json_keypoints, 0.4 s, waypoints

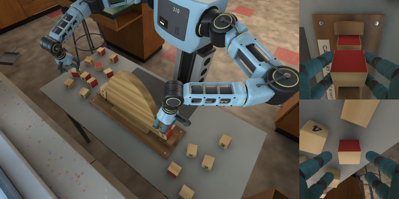R 554 -338 840, -21 -28 -94, 79 -61 0, 48, tips 19 -32 131, 19 32 131, -19 33 131, -19 -33 131. L 382 296 874, 2 -8 -100, 97 25 0, 40, tips 18 28 131, 19 -28 131, -19 -28 131, -19 28 131. Base. Camera 648 552 1520, -36 -49 -79, -80 60 -1
{"right": {"points": [579.9, -303.9, 952.8, 527.2, -316.7, 840.4, 581.4, -358.4, 840.5], "thumb": [18.6, -32.4, 130.9], "index": [18.6, 32.2, 130.9], "middle": [-18.6, 32.7, 130.7], "ring": [-18.6, -32.6, 130.7]}, "left": {"points": [379.0, 305.5, 993.5, 410.6, 303.9, 873.9, 352.6, 288.9, 873.8], "thumb": [18.5, 27.8, 130.6], "index": [18.6, -28.3, 131.3], "middle": [-18.6, -28.1, 131.2], "ring": [-18.6, 28.0, 131.1]}, "base": [0.0, 0.0, 0.000]}

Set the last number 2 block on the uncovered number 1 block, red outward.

{"right": {"points": [575.3, -312.0, 937.3, 522.5, -324.5, 824.8, 576.8, -366.5, 825.0], "thumb": [18.5, -32.6, 130.9], "index": [18.6, 32.3, 130.9], "middle": [-18.6, 33.1, 130.7], "ring": [-18.6, -33.0, 130.7]}, "left": {"points": [380.1, 303.6, 976.4, 403.7, 299.2, 856.7, 360.1, 287.9, 856.9], "thumb": [18.5, 19.1, 128.5], "index": [18.6, -14.3, 127.7], "middle": [-18.6, -14.1, 127.6], "ring": [-18.6, 14.4, 127.6]}, "base": [-0.1, 0.1, 0.000]}
